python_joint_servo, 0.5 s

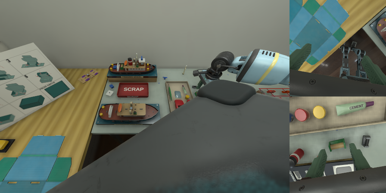R joints 125 105 -116 117 -99 77 -49, 302 -535 48, 0 1 -100, 89 -46 0, 50. L joints 12 137 35 107 137 -89 37, 399 297 403, 0 0 -100, 0 -100 0, 110. Torso joints 420. Base. Head -32 54. Camera 168 -39 518, 49 -31 -81, -54 -84 0
right.servo_j([2.190, 1.826, -2.022, 2.046, -1.735, 1.345, -0.850])
right.gripper.move(0.050)
left.servo_j([0.209, 2.384, 0.618, 1.874, 2.396, -1.548, 0.652])
left.gripper.move(0.110)
torso.move(0.420)
base.move(0.000, 0.000, 0.000)
head.move(-0.566, 0.950)

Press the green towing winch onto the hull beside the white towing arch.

right.servo_j([2.157, 1.806, -2.060, 2.030, -1.756, 1.277, -0.841])
